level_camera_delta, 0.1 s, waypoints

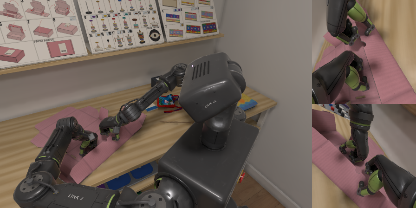R -219 678 686, -14 99 4, -94 -14 32, 11, tips 16 14 107, 20 37 69, 6 44 74, -10 41 66, -21 39 60. L -293 722 636, -9 98 -15, -40 -18 -90, 7, tips 12 -19 106, 20 -37 68, 6 -44 74, -10 -40 66, -22 -39 60. Base. Camera 1466, 1 57 82, 100 -2 0

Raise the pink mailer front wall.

R495507504500500500498t500503499i500500500m500500499r500500499l500500500 L502514497500500498502t504502500i500500500m500500500l500500499 B500500500
